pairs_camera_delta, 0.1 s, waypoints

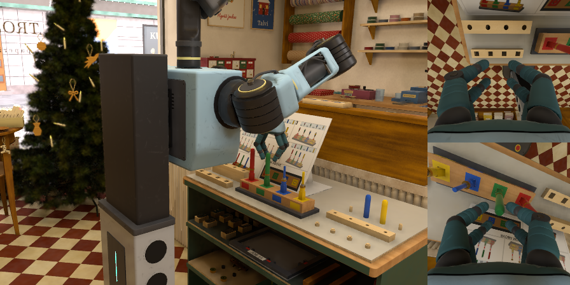R 193 43 1261, -2 97 23, -84 -14 52, 27, tips 19 -24 132, 19 20 131, -19 20 131, -19 -20 131. L 15 -33 1407, -1 98 22, 61 18 -77, 30, tips 18 23 131, 19 -23 131, -19 -23 131, -19 23 131. Base. Camera 481, 1 -97 -23

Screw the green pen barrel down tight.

R: position x=-6 y=-1 z=+3 rotation rx=+0.2 ry=-20.9 rz=-4.8 grip=-3 thumb thumb_x=+0 thumb_y=+3 thumb_z=+0 index index_x=+0 index_y=+0 index_z=+0 middle middle_x=+0 middle_y=+0 middle_z=+0 ring ring_x=+0 ring_y=+0 ring_z=+1 | L: position x=+0 y=+0 z=+0 rotation rx=+0.3 ry=+0.1 rz=+0.4 grip=+1 thumb thumb_x=+0 thumb_y=+2 thumb_z=+0 index index_x=+0 index_y=+0 index_z=+0 middle middle_x=+0 middle_y=+0 middle_z=+0 ring ring_x=+0 ring_y=+0 ring_z=+0 | base forward=+0 left=+0 turn_left=+0.0
